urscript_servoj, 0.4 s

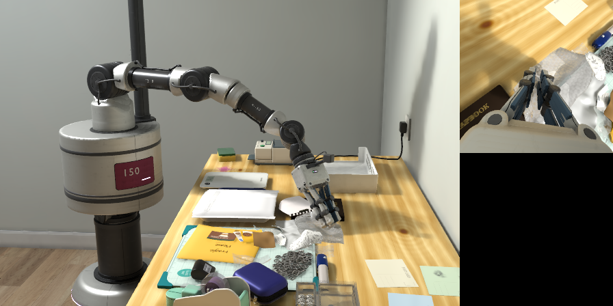R joints -23 83 37 -37 30 56, 795 236 33, 62 -6 -78, -10 -99 0, 12. Torso joints 24. Camera 1834 -907 633, -76 59 -26, 62 79 -2
servoj([-0.3949, 1.4476, 0.6486, -0.6404, 0.5208, 0.9751])
rq_move(231)
set_torso([0.024])

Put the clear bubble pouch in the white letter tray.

servoj([-0.3945, 1.4225, 0.6864, -0.6546, 0.5099, 0.9911])
rq_move(243)
